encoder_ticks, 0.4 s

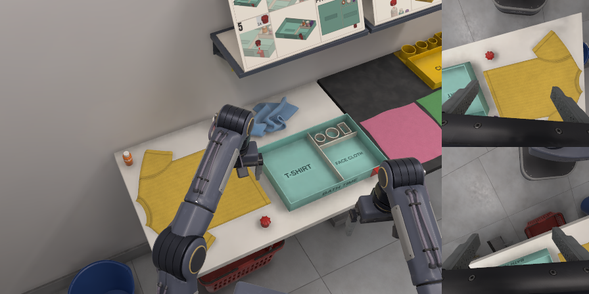R joints 1 -7 7 86 -20 103 1, 319 -308 300, 0 0 -100, 0 100 0, 110. L joints -36 46 -4 36 -14 109 29, 512 4 286, 0 0 -100, 0 100 0, 110. Torso joints 406. Base. Camera -155 81 1274, 62 -4 -79, -9 -100 -2
2058,1963,2123,3022,1825,3222,2064,110,1637,2567,1997,2460,1884,3286,2382,110,406,0,0,2048

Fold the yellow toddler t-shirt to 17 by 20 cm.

2058,1964,2123,3021,1825,3222,2064,110,1637,2568,1997,2458,1884,3287,2381,110,406,63,-36,2116
